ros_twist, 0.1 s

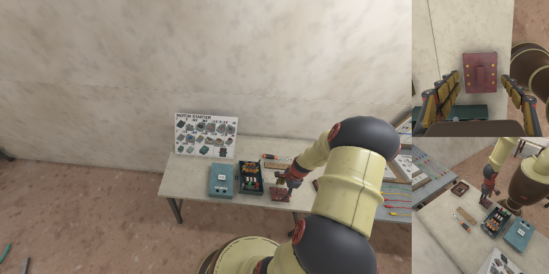R 422 -280 66, -1 0 -100, -99 16 1, 85. Base. Camera 55 182 972, 66 -4 -75, -6 -100 0

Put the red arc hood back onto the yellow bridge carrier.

twist: {linear: {x: 0.001, y: -0.008, z: -0.021}, angular: {x: -0.03, y: 0.01, z: 0.01}}
gripper: {position: 0.045}
cmd_vel: {linear: {x: 0.000, y: 0.000}, angular: {z: 0.00}}
